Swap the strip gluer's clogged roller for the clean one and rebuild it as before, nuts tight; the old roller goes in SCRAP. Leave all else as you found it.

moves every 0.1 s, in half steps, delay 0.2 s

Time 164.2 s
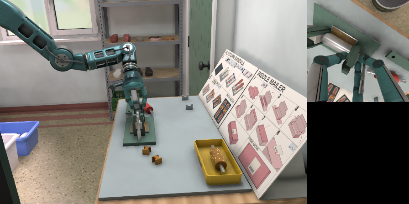C521 R479602508515598487499513599021t500463652i508505653m491505653e407548514

R500430500t500485501i524514500m476514500
R502422504500496502500t500492501
R505418513500490502500t500498500
R511428527502482502500t500502500
R515448540502472502500t500504500
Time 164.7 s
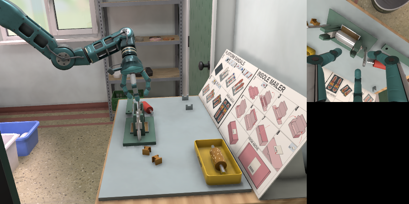C521 R479585509515598488497513599071t500445653i534519653m466520653e408547515

R518474549502466504500t500505500
R518494551502464504500t500505500
R520510551502462502500t500505500
R520518551504462500500t500504500
R518528551504464500500t500505500
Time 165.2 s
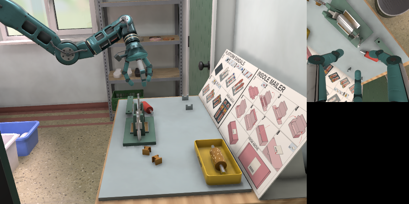C521 R484576520515599493470511595071t500451652i536521653m464521653e411543519

R518534551502464500500t500505500
R518540551502464500500
R518544549504464498500
R518554551504464498500t500501500
R516562548502464498500
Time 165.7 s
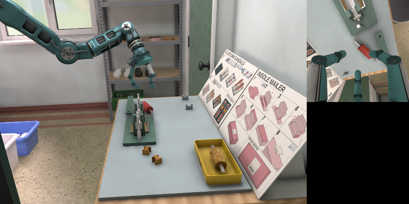C521 R488585533515599500441509580067t500458653i536521653m464521653e410543522

R514564538502472496500
R511560526502480496500
R505546513
R502528504
R500514500
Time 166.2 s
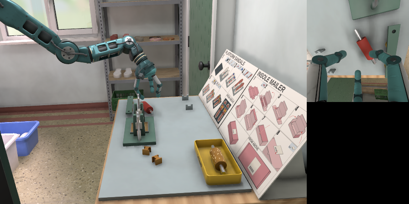C521 R492600543515599506422508563066t500458653i536521653m464521653e409543524

R500506500500500500500
hold
hold
Rt500512500i511506500m509495500
Rt500519503i513507500m511494504
Rt500519502m511494503
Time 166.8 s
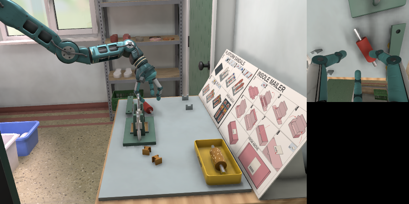C521 R492603544516599506422508562066t500459653i536521653m464521653e409543524

Rt500522499m513493501
Rm517490497
Rm516491497
hold
hold
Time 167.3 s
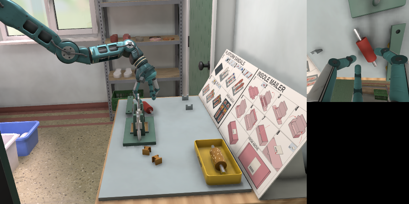C521 R492603544516599506422508562041t500488653i548528653m483510654e409543524

hold
R498522500500498500500
R496544500500496498500
R496552500
R500542500
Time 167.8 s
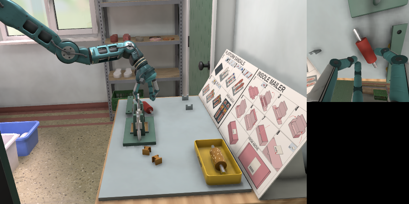C521 R492606544516599506422509562034t500490652i548528653m491505653e409543524

R502524500
hold
hold
hold
R498500500t500503500i498499500m503498500
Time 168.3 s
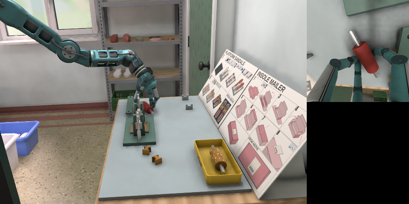C521 R492613544516598506421509561034t500490652i548528653m491505653e410542524

R496500500t500505500i496498500m505497500
Rt500505500
R496500500t500504500i496498500
Ri496498499
Ri496498500
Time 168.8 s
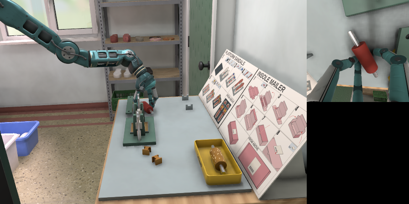C521 R491613544516598506421509561029t500492653i545526653m493504654e409543524

Ri496498500
Ri496498500
Ri496497500
Rt500507496i494497499m509495495
Rt500517490i481489495m521488485
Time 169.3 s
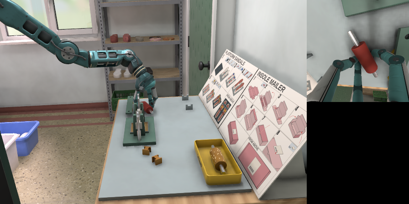C521 R491613543516598506421509561025t500493654i541523653m493504654e409543524

R502496498t500526483i469482489m531482474
R502474496t500528481i465480486m534480469
R507448491500502502500
R518428472500506504500
R528418449499510506500
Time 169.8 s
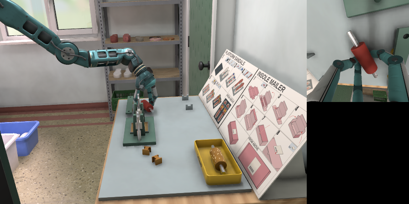C521 R491610543516598506421509561020t500494653i538522652m495503653e409543524

R531420427499514508500
R528432415499516508500
R519444406499518508500
R506452400499518510500
R490458398499520510500
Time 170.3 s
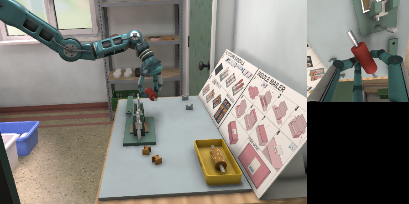C521 R498591527511599504428505570020t500494653i537522652m495503653e415540519

R478466399497520510500
R462478399497518510500
R451490403497518510500
R451508424497516508500
R460522447497512506500
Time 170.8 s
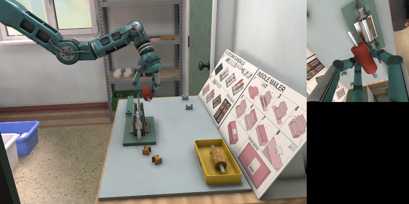C521 R493583500503600502441500581020t500494653i537522652m495503653e417540507

R475526473498506504500
R491522491
hold
hold
hold
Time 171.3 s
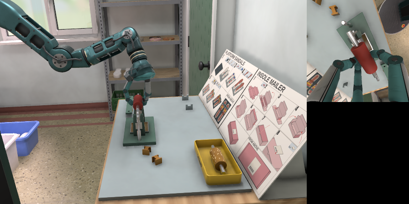C521 R485588490500600500447500585020t500494653i537522652m495503653e412545502

hold
R500514500498500500500
R500530502
R498542502498502502500
R498544500
R500538500
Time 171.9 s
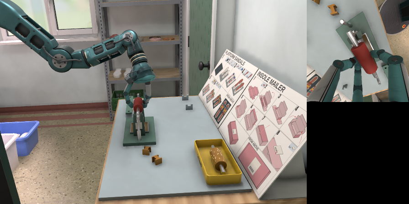C521 R486591490500600499447501585020t500494653i537522652m495503653e411546502

R500526500
R500512500
hold
hold
hold
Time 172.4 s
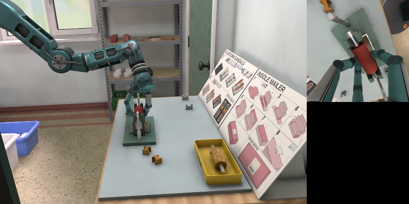C521 R485599490499600499448501585020t500494653i537522652m495503653e411546502

R500500500t500522485i470483488m528484476
Rt500496497i484491496m503498493
Rt500470501i501501500m472516500
Rt500457501i508504501m460523500
Rt500458500i509505500m457525500
R500496500t500476499i509505500m476514499
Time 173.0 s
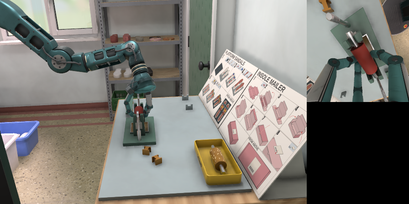C521 R485600490499600499448501585037t500480653i538522652m485509652e411546502

R500478500500498500500t500491499i503502500m492505499
R499456494
R500444464504494498500
R502448432508488499500
R504468404510484497500
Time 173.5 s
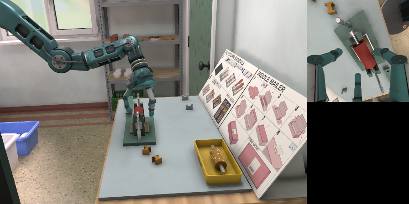C521 R485593489500600499447501585089t500447652i546527653m454527652e411546502

R505488390512482497500
R504508384513480495500i499500500
R504520388513480495500
R503540396511482495500
R503554408511484495500
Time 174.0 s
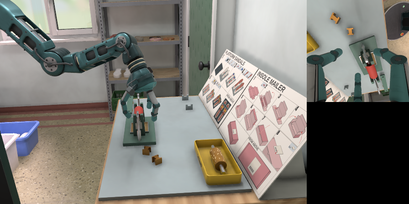C521 R487589463502600509434494575089t500447652i546526653m454526652e411545488

R502566434507488495500
R503566460504494497500
R502554484
R500534496
R500516502
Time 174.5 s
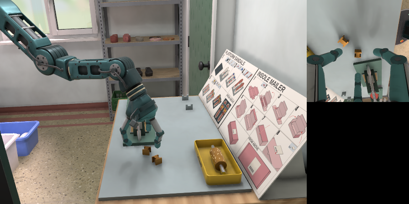C521 R487604445503598517426490567089t500447652i546526653m454526652e412540474

hold
hold
R500500502500498500500
hold
hold
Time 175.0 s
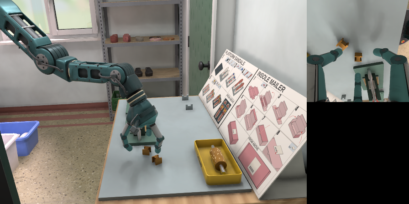C521 R487607445503598517426491567089t500447652i546526653m454526652e412540474

Rt500512500i491495500m507496500
Rt500525501i483490501
Rt500520504i488493504
Rt500520502i488493503m503498500
Rt500523498i486492501
Rt500520497i483490499
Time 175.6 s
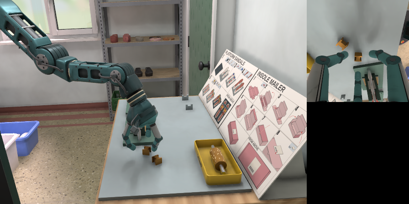C521 R487607446503598517426491566062t500467654i534519654m460523652e412540474

Ri482490497
Ri486492497
hold
hold
hold
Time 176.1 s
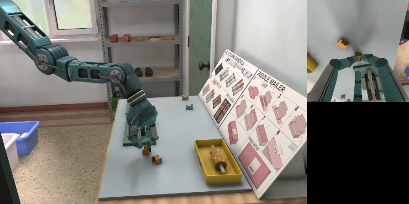C521 R487607446503598517426491566030t500490653i513508654m461522652e412540474

R496518498498508500500
R494536497498514498500
R494542499
R498532500500504500500
R500518500
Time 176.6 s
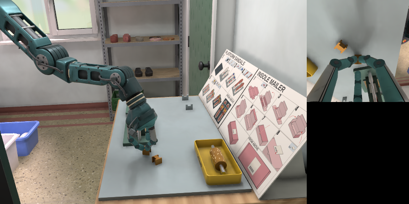C521 R487610445505599516429492570027t500490653i509505653m461522652e412540474

R502506500
hold
hold
Rt500503500i497498500m502499500
R502500502t500505500i495497500m504498500
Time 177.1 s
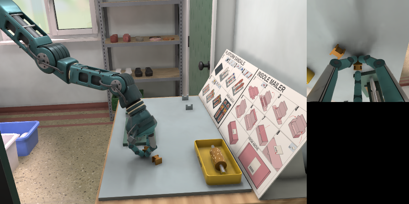C521 R487615445505599516430492571027t500490653i509505653m461522652e413539474

Rt500505500
R504500502500502500500m504498500
Rm504498500
R500500502500500500500t500503499m504498500
Rm504498500
Rm504498500
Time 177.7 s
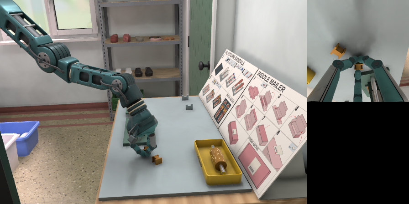C521 R487615446505599516431492572020t500493654i507504654m466520652e414538474

Rm504498500
Rt500505497i494496496m503498499
Rt500510494i487493492m509495497
R500496500t500515491i481489487m516491494
R504478502t500517490i479488485m518490493
R509456507500496500500t500516491
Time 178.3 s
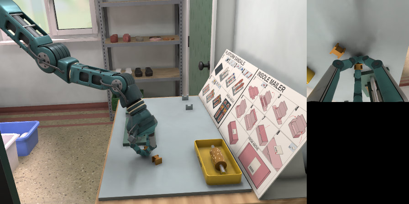C521 R487615446505599516431492572015t500494653i506504653m470517652e413539474

R518432520500490500500i480488486
R524416533500486500500
R523410547500482500500
R511412556500480500500
R494418564500478500500
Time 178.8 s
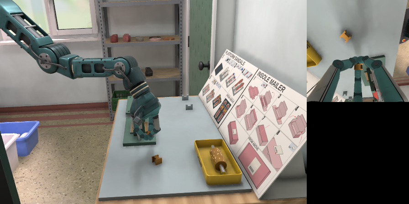C521 R491600451504599516426492566014t500494653i506503653m471516651e413540476

R476428568502478502500
R460450568502480502500
R450474562502482500500
R458506545502486500500
R473530525
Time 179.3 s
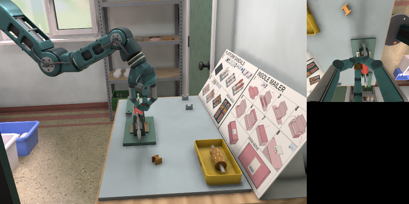C521 R486582467501599516415492551014t500494653i506503653m471516651e411544483

R489534511502496502500
R498524502
R500512500
hold
R500500500
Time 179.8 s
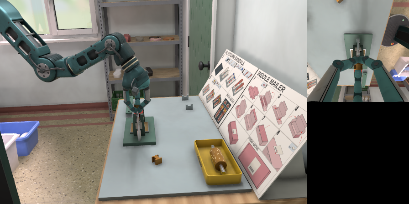C521 R481588472499599517412491546014t500494653i506503653m471516651e405550486

hold
hold
R500506500496502502500
R502512500494502501500
R502516502494502501500
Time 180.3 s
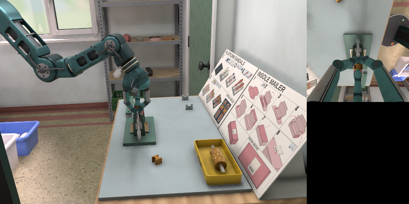C521 R481588472499599517412491546014t500494653i506503653m471516651e405550486

R500514500
R500510500
R500504500
hold
hold
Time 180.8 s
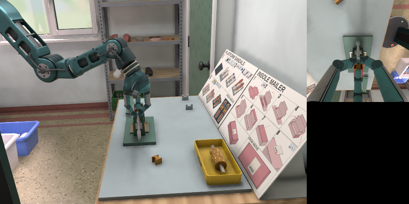C521 R481591472499599513413492548014t500494653i506503653m471516651e404550487

R500506500
R500512500
R498516500
R500514500
R500508500
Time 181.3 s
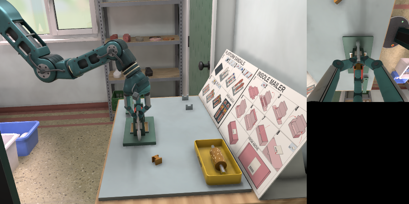C521 R481593472499599514413492548014t500494653i506503653m471516651e404551487

hold
hold
Rt500514493i483490489m513492496
Rt500506497i492496496m506497499
Rt500499500i501500500m499500500
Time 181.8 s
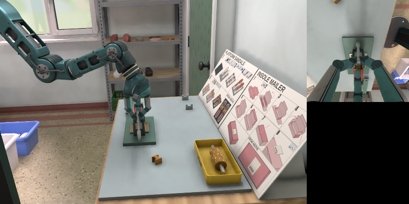C521 R481594472499599514413492548013t500494653i506503653m472516651e404551488

hold
Rt500498499i501501499m498501500
R500500502t500498499i502501499m498501500
R500480502t500495499i504502499m495503500
R500454500t500483499i514508499m488507501
R505428491498504498500t500478500i519511499m484509501
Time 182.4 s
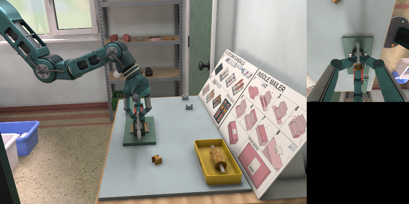C521 R481594472499599514413492548019t500491653i509505653m470517651e404551487

R509420479496510498500t500478500i520512500m483510501
R515438460493518495500t500481500i518510500m484509500
R521468442489526491500m491505500
R524504432489532489500m496502500
R525528430489534489500m501499500
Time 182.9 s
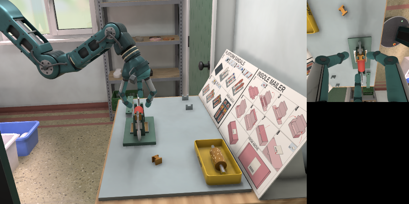C521 R483578466503599510417497556072t500463652i532518653m449529652e408547486

R524550432489534489500m503498500
R524562432490534487500m504498500
R524576434490532485500m504498500
R521582440492528485500m504498500
R515580456493522489500m504498500
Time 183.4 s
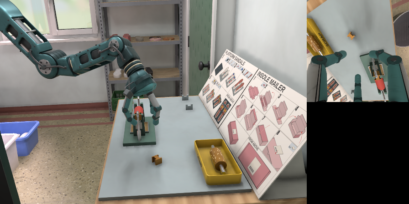C521 R490588448515599498438511578077t500458652i536521652m450529652e409546482

R510570471495514493500m504497500
R506550487m505497500
R500532496498502498500m505497500
R500514500m504497500
R500506502m504498500
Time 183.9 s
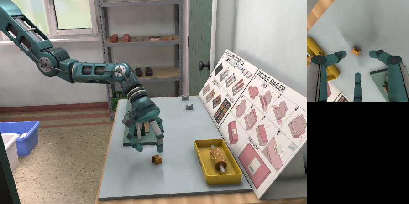C521 R493606439520598492451517585072t500458652i536521652m456525652e411543480

Rm504498500
Rm504497500
Rt500497500i491495500m508495500
Ri489494503m512493503
Ri489494504m511494504
Ri488493502m511494503
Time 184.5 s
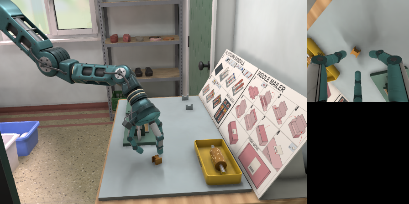C521 R494607439521597491451518585066t500458652i535520652m463521652e411543480

Ri484491499m515491500
Ri484491496m517490497
Rm515491497
Ri494497498
hold
